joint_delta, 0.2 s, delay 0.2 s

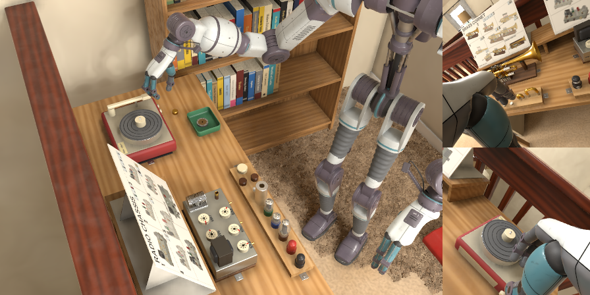R joints 7 31 33 108 36 -85 -10, 513 -625 166, 1 -1 -100, 99 -16 1, 37, tips 21 29 153, 34 86 154, 9 87 155. L joints 61 78 -71 125 43 -58 58, 556 356 212, 0 0 -100, -100 0 0, 119, tips 21 14 152, 30 -130 154, 6 -130 154. Torso joints 569. Base. Camera 1369 478 1404, -48 -45 -75, -68 73 0

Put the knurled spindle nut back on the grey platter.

R422486548480602533348499t500500500i500500500m500501500 L501498500499500498499500i500500500m500500500 B500500500
